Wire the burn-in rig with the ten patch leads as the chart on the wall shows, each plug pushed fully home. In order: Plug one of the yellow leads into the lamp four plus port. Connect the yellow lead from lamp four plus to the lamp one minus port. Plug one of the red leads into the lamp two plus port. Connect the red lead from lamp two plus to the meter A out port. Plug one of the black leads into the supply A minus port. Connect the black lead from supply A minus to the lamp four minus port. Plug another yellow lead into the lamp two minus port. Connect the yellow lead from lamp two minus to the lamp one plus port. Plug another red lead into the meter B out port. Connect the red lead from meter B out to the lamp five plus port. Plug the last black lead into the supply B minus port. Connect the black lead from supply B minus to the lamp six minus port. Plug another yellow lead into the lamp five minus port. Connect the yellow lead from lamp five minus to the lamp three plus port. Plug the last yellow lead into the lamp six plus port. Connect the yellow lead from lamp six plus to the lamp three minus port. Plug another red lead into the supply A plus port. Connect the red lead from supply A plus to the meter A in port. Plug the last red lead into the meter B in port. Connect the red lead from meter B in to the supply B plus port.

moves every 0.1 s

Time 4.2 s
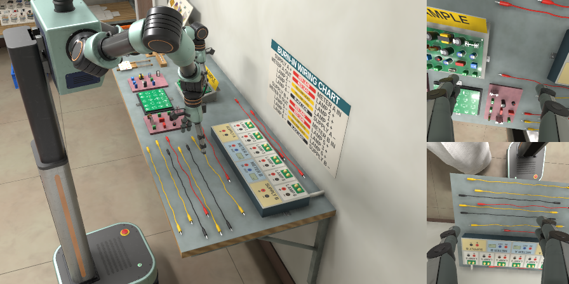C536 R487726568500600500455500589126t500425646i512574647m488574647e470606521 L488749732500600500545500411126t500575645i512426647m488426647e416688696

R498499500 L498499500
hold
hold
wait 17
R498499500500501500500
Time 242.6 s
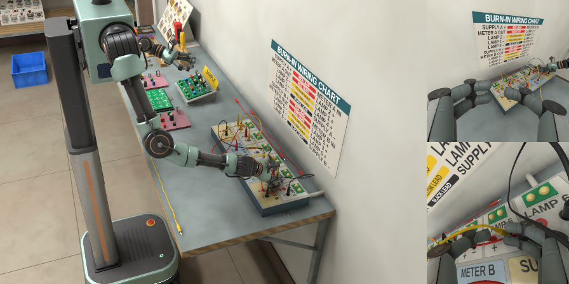C536 R568778581563558551518553417019t500480630i512518630m488516630e457713545 L483717694591533474473500404018t500518630i512483630m488483630e351710703

hold
hold
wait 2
R498499499
hold
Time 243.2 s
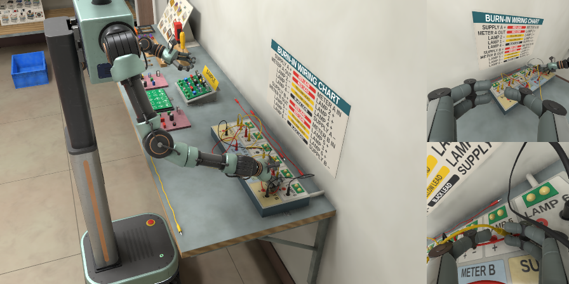C536 R567778581564558551518553417018t500482629i512517630m488517631e457713545 L483717695591533474473500404018t500518630i512483630m488483630e351710703

R497499499
R496497498
R494494497
R490485497
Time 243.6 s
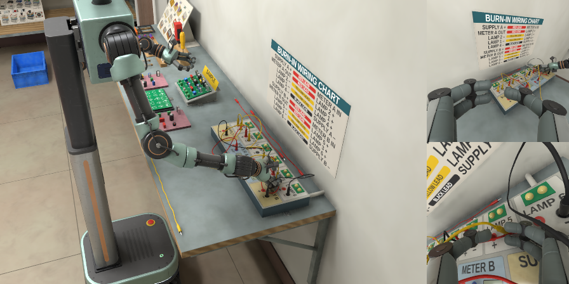C536 R566777581564558551518553417018t500482629i512517630m488517631e455713544 L483717695591533474473500404018t500518630i512483630m488483630e351710703

R483475500
R475466509500500504500
R467462519499499509500
R459464524498499519500
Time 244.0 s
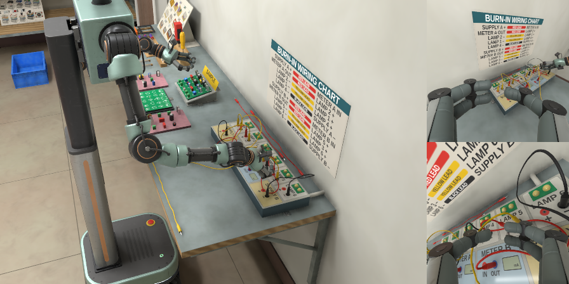C536 R559767583561560551516554417018t500482629i512517630m488517631e447711534 L483717694591533474473500404018t500518630i512483630m488483630e351710703

R453471521496500528500
R450484509493504534500
R449496497491507537500
R450506484490511538500
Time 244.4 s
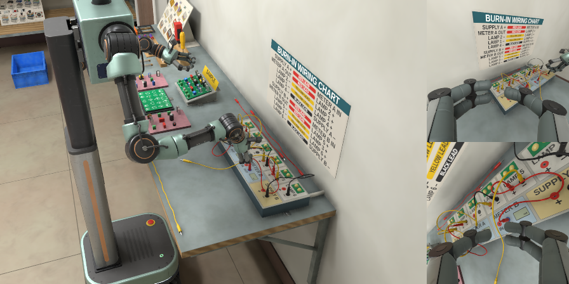C536 R536758588529586542487547413018t500482629i512517630m488517631e447709530 L483717695591533474473500404018t500518630i512483630m488483630e351710703

R453514476490514537500
R457519470490517535500
R458523465491518535500
R461525462492519533500
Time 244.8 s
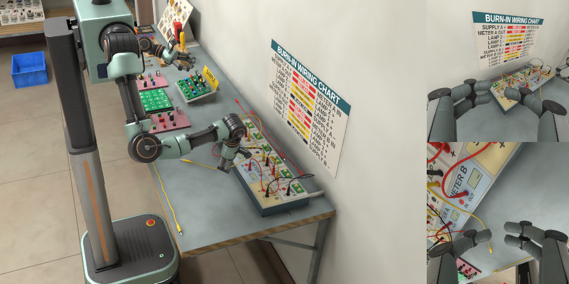C536 R519764578496596528453523415018t500482629i512517630m488517631e449708530 L483717695591533474473500404018t500518630i512483630m488483630e351710703

R464526460492520532500
R467526460493520530500
R471524462494518526500
R476521467496515521500
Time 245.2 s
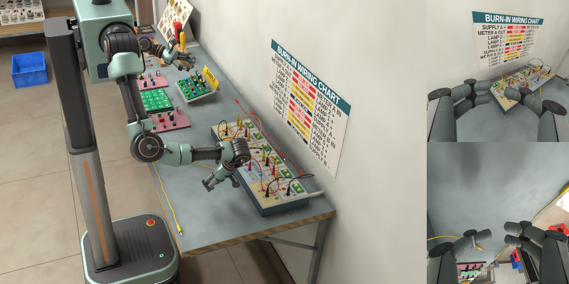C536 R502777560458587526427485434018t500482629i512517630m488517631e451707529 L483717694591533474473500404018t500518630i512483630m488483630e351710703

R481516474497511515500
R488510485498506508500
hold
hold
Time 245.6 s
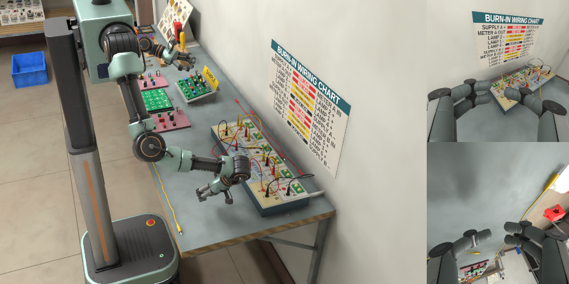C536 R497781553449581529423473442018t500482629i512517630m488517631e452706529 L483717694591533475473500404018t500518630i512483630m488483630e351710703

hold
R499499500500500500500
R499499500
B501506500
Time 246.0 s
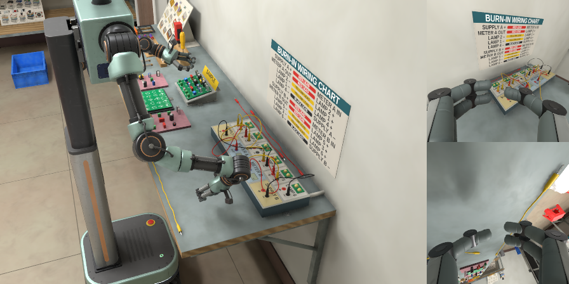C536 R497781553449581529423473442018t500482629i512517630m488517631e452706529 L483717694591533475473500404018t500518630i512483630m488483630e351710703

B502516500
B503529500
B504541499
B505551499
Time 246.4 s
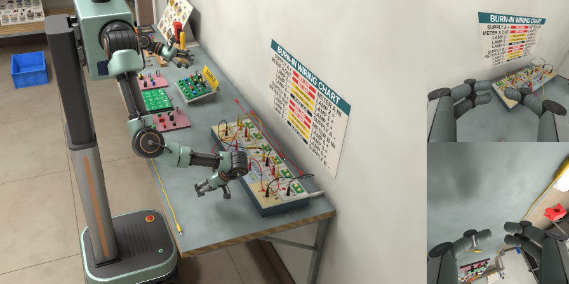C536 R495782562449581529423473442018t500482629i512517630m488517631e449706540 L481717704591533475473500404018t500518630i512483630m488483630e349710714

B506559499
B507564500
B507566500
B507568499
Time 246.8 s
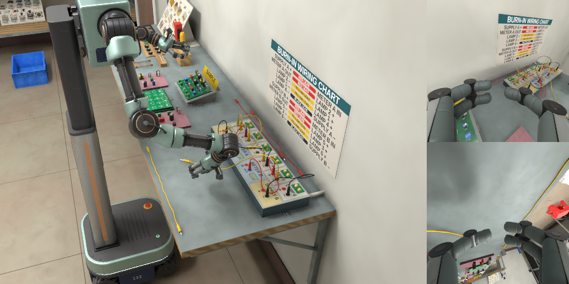C536 R489781585449581529423473442018t500482629i512517630m488517631e443706565 L475717727591533474473500404018t500518630i512483630m488483630e343710739

B507566499
B507563499
B506557500
B505549500
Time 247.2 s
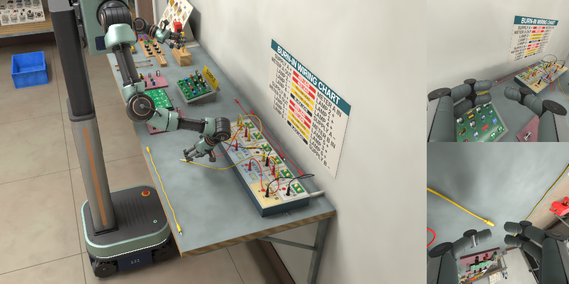C536 R482781614449581529423472443018t500482629i512517630m488517631e437706590 L468717756591533474473500404018t500518630i512483630m488483630e337710764

B504539500
B503527499
B501515499
hold
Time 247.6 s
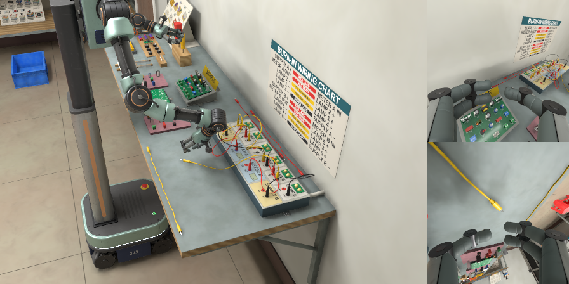C536 R479781626450581529423472443018t500482629i512517630m488517631e434706603 L465717769591533474472500404018t500518630i512483630m488483630e334710776

hold
hold
hold
hold
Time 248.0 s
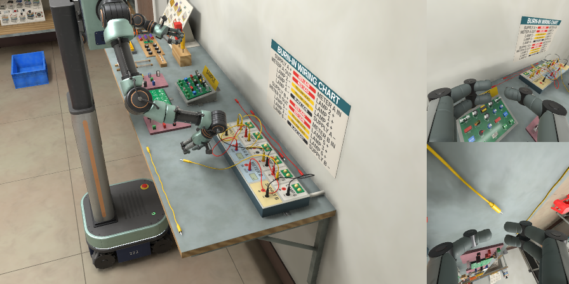C536 R479782625449581529423473443018t500482629i512517630m488517631e434706602 L466717766591533474472500404018t500518630i512483630m488483630e334710776

hold
hold
hold
hold
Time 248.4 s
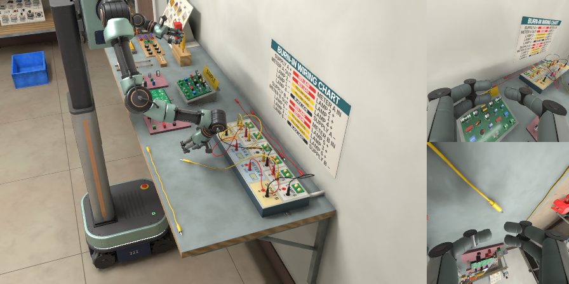C536 R479781626449581529423473443018t500482629i512517630m488517631e434706602 L465717767591533474472500404018t500518630i512483630m488483630e334710776

R498508499500497500500
R497516499500495500500
R497519500500494500500
R497519500500494500500
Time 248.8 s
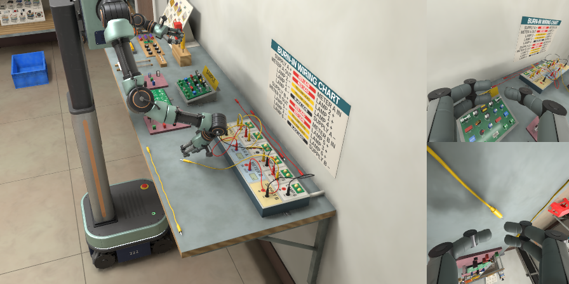C536 R478787625448581527426473438018t500482629i512517630m488517631e436709607 L465717767591533474472500404018t500518630i512483630m488483630e334710776

R497520499500493500500
R497519499500493500500
R498516499
R499511500
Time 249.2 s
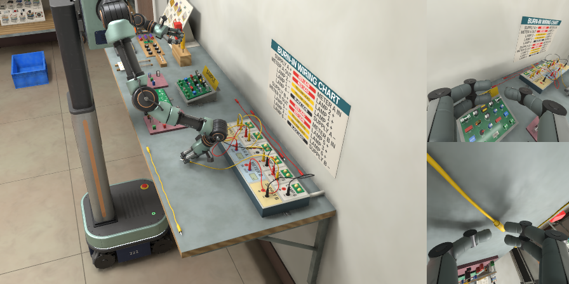C536 R477795625445580523432472432018t500482629i512517630m488517631e439711613 L466717767591533474472500404018t500518630i512483630m488483630e334710776

R499508500
R500505500
hold
Rt500505501i500495500m500495500
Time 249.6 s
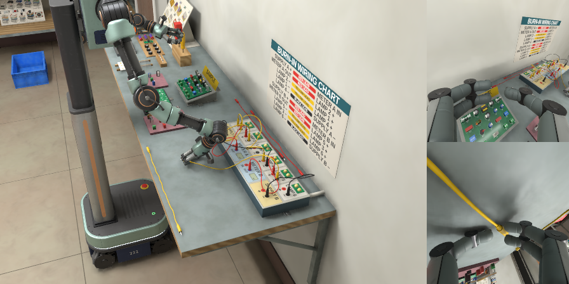C536 R478796625446581523432474432016t500484628i512517630m488517631e440711614 L465717768591533474472500404018t500518630i512483630m488483630e334710776

hold
Ri500495500m500495500
Rt500503501i500495500m500495500
Rt500503501i500495500m500495500
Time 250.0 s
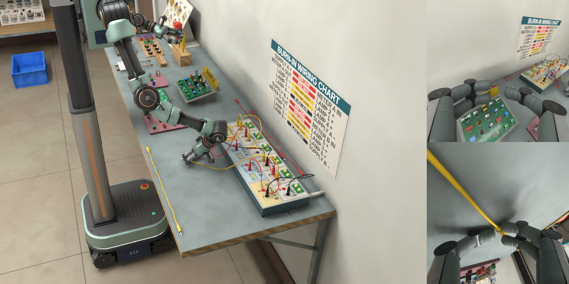C536 R479796625446581523431474432007t500488629i512512630m488512631e440711614 L465717768591533474472500404018t500518630i512483630m488483630e334710776

Ri500495500m500495500
Rt500504500i500495500m500495500
Rt500499500i500501501m500498500
Rt500504496i500497498m500496497
